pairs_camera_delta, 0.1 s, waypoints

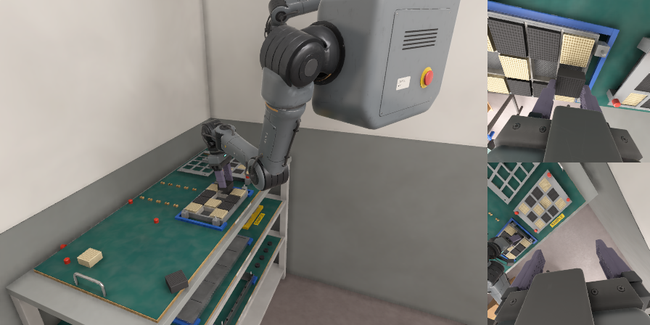R 135 -327 1333, 3 91 41, 81 -26 53, 94. L -70 73 1246, 21 91 35, 41 -40 82, 46. Base. Camera 656, -3 -91 -41

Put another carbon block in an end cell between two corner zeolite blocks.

R: position x=+1 y=+1 z=+0 | L: position x=+0 y=+4 z=+3 rotation rx=-0.1 ry=-0.1 rz=-0.1 grip=-6 | base forward=+0 left=+0 turn_left=+0.0
